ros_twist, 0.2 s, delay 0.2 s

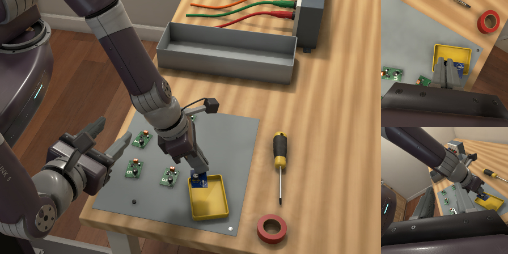R 339 -16 285, 18 96 -22, 94 -23 -25, 44. L 469 106 86, 41 7 -91, 29 -96 6, 6. Camera 621 -530 890, -18 67 -72, 97 24 -2

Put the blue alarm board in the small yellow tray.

right_twist: {linear: {x: -0.001, y: -0.012, z: -0.001}, angular: {x: 0.00, y: 0.00, z: 0.00}}
right_gripper: {position: 0.044}
left_twist: {linear: {x: 0.009, y: -0.005, z: -0.043}, angular: {x: 0.01, y: -0.04, z: 0.04}}
left_gripper: {position: 0.000}
